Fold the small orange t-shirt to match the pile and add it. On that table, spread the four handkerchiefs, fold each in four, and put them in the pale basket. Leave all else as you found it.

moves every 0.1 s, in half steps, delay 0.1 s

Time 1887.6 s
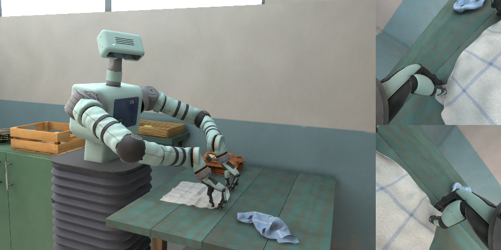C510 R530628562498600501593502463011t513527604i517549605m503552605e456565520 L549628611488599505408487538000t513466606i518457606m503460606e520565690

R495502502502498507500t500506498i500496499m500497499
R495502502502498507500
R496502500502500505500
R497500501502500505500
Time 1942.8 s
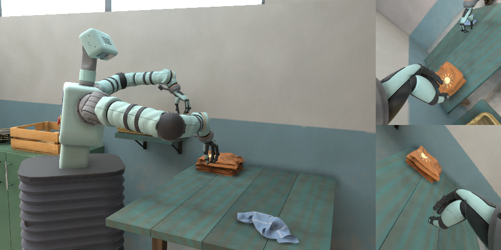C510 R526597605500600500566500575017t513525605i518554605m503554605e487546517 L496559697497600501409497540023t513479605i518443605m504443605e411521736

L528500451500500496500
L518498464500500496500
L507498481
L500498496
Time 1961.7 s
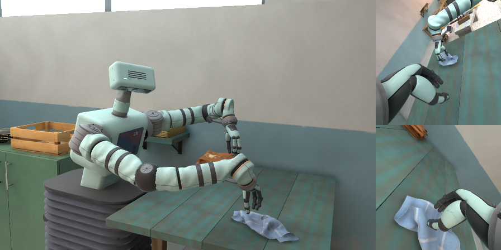C510 R559620536504600504567494574028t513519605i518560605m503560605e471586514 L548586600500600500461500592023t513479605i518443605m504443605e526556693

R489490511488494508500
R485488516483492511500
R482486519480490514500
R483488517478488517500
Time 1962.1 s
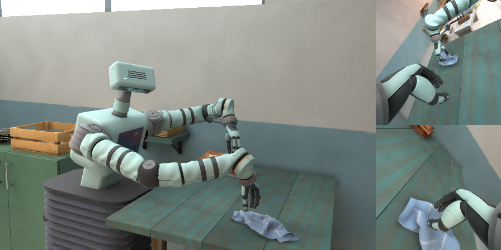C510 R556618538496600492563509577028t513519605i518560605m503560605e473582516 L548586600500600500461500592023t513479605i518443605m504443605e526556693

R483490515478488519500
R485492516476488517500
R489492513476488517500
R490496509476488517500
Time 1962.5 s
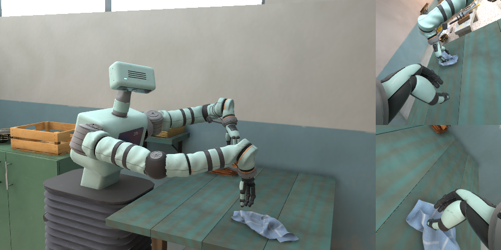C510 R553617541484595474552531579028t513519605i518560605m503560605e478576523 L548586600500600500461500592023t513479605i518443605m504443605e526556693

R491498507479488515500
R492500505485492511500
R493504502492496505500
R493510497495498502500
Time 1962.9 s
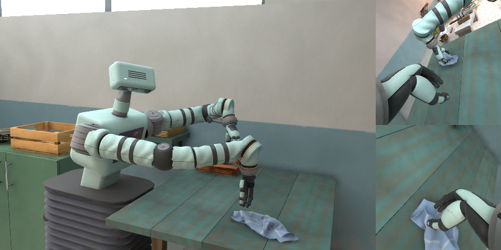C510 R552618541478590461544544578028t513519605i518560605m503560605e482573530 L548586601500600500461500592023t513479605i518443605m504443605e526556693

R491516495
R491516495
R492512493
R490508492
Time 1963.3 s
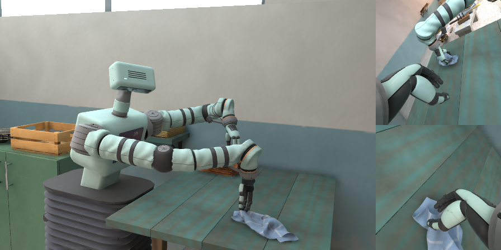C510 R552622540478589460544546578028t513519605i518560605m503560605e481576530 L548586600500600500461500592023t513479605i518443605m504443605e526556693

R489504489
R490502487
R490500487
R490498487
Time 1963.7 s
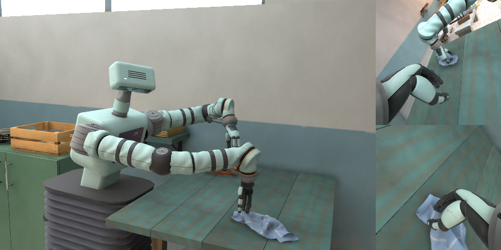C510 R550623538478589460544545578028t513519605i518560605m503560605e480577527 L548586600500600500461500592023t513479605i518443605m504443605e526556693

R489496485
R491496486
R493496491
R496496494
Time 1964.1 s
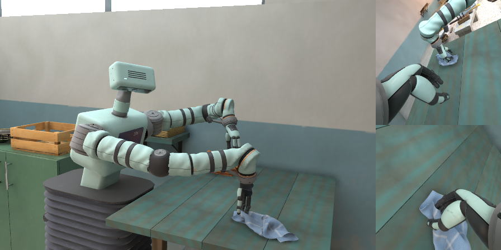C510 R549623535478589460544545578028t513519605i518560605m503560605e479577525 L548586600500600500461500592023t513479605i518443605m504443605e526556693

R498496495
R501496496
R504496495
R504496495
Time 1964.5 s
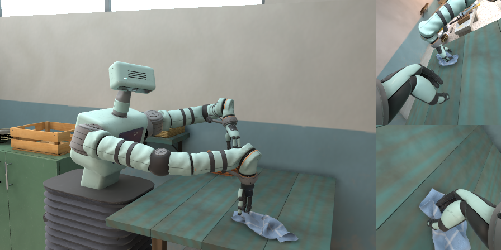C510 R551623534478589461544545578028t513519605i518560605m503560605e480576527 L548586600500600500461500592023t513479605i518443605m504443605e526556693

R501496496
hold
hold
R496496500
hold
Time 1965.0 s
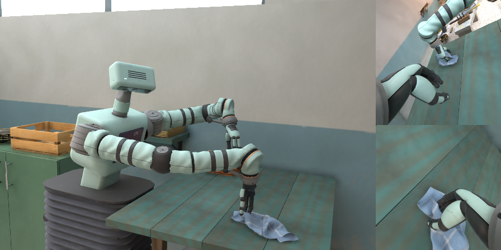C510 R552623533478589460544545578028t513519605i518560605m503560605e481575529 L548586600500600500461500592023t513479605i518443605m504443605e526556693

hold
R494496498
R493496495
R494496493
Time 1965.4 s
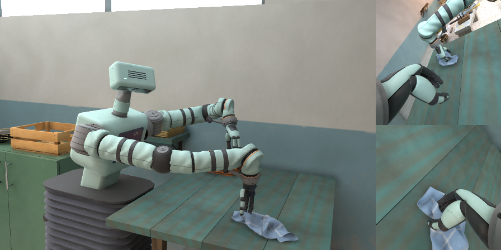C510 R552623533478589460544546578028t513519605i518560605m503560605e481575528 L548586600500600500461500592023t513479605i518443605m504443605e526556693

R494496493
R493496497
hold
hold
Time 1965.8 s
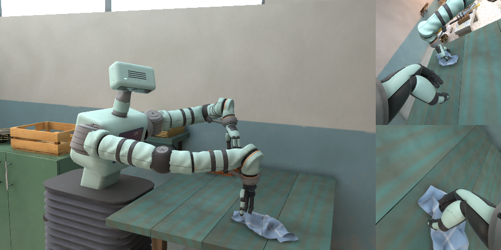C510 R551623532478589460544545578028t513519605i518560605m503560605e480575528 L548586600500600500461500592023t513479605i518443605m504443605e526556693

hold
R495498502t500503500i500498500
R497498503t500507500i500494500m500496500
R497498503
R496498505t500505500i500494500m500496501
R496498505t500505500i500494500m500496500
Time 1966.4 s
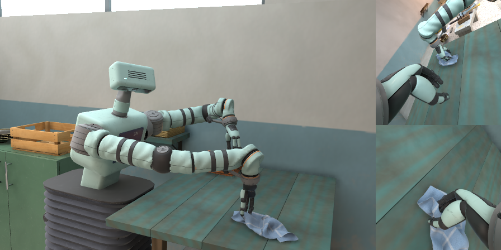C510 R552623533478589460544546578018t513525605i518554606m504557605e481575529 L548586600500600500461500592023t513479605i518443605m504443605e526556693

R497498503t500505500i500494500m500495500
R497500503t500505500i500494500m500495500
R496500505t500505500i500494500m500495500
R496498505t500505500i500494500m500495500
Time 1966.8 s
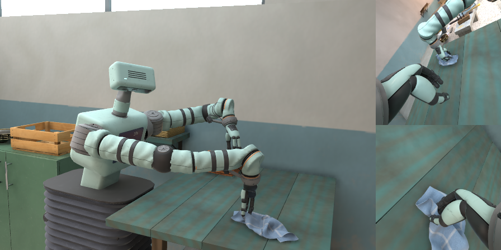C510 R552624533478589460544545578006t513530605i518547606m504551605e481575530 L548586600500600500461500592023t513479605i518443605m504443605e526556693

R496498505t500505500i500493499m500495500
Rt500506500i500493498m500495500
Rt500507499m500494499
Rt500505499i500497499m500494499
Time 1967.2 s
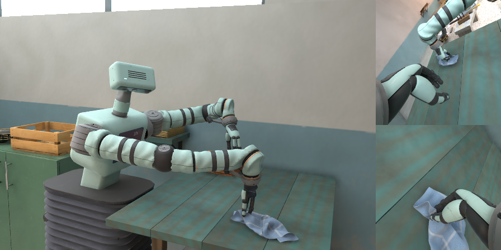C510 R553624534478589460544546578000t513532606i518543606m503546606e482575531 L548586600500600500461500592023t513479605i518443605m504443605e526556693

Rt500504498m500494499
Rm500494499
Rt500510497i499495498m500498498
Rt501515496i499493497m500498498
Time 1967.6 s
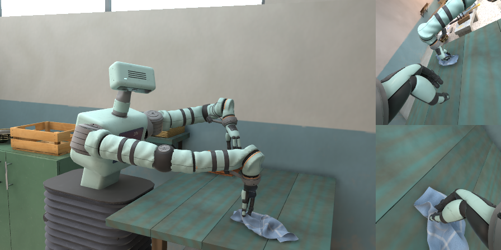C510 R553624534478589460544546578000t512531606i518541605m503542606e482575531 L548586600500600500461500592023t513479605i518443605m504443605e526556693

Rt501516496i499493497
hold
Rm501496498
hold
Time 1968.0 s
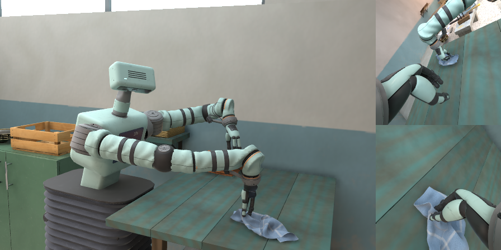C510 R553624534478589460544546578000t512532606i518541605m503544606e482575531 L548586600500600500461500592023t513479605i518443605m504443605e526556693

hold
hold
R491496501
hold
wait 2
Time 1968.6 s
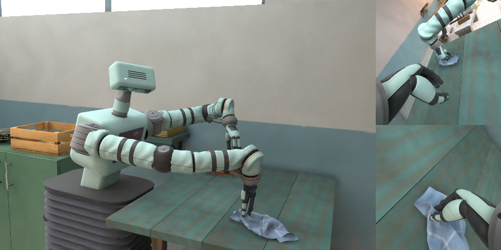C510 R552624534478589460544546578000t512532606i518541605m504544606e481575530 L548586600500600500461500592023t513479605i518443605m504443605e526556693

R493482502503502499500
R492466503506506496500
R491452507508508495500
R489442511508512495500
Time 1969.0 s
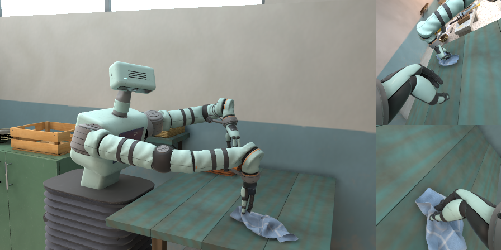C510 R552619535478591464547542577000t512532606i518541605m504544606e480574527 L548586600500600500461500592023t513479605i518443605m504443605e526556693

R489436513509516493500e488478470
R488436515510520491500
R485438516511522489500t501516495
R483438517513524488500
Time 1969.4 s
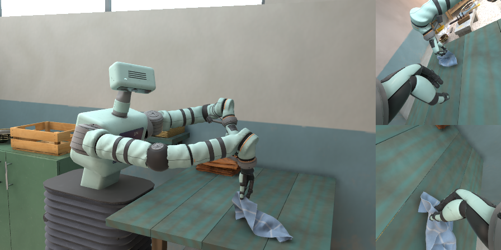C510 R550606538480594472559534573000t512531606i518541605m504544606e476570518 L548586600500600500461500592023t513479605i518443605m504443605e526557693

R481440521513526490500
R481440522511526489500
R477440525511526489500
R475440527511526489500
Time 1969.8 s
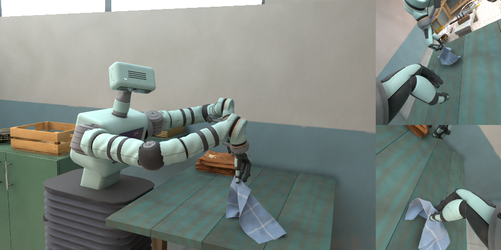C510 R547593544485597484575522562000t512532606i518541605m504544606e471567510 L548586600500600500461500592023t513479605i518443605m504443605e526557693

R473440530511526489500
R472444532511526489500
R475456525509520493500
R480468518507514494500
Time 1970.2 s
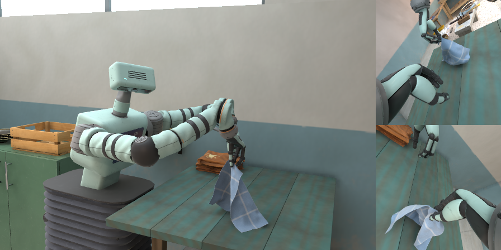C510 R542581551491599494588511547000t512532606i518541605m504543606e468562506 L548586600500600500461500592023t513479605i518443605m504443605e526557693

R489482511
hold
R498496499502500501500
hold
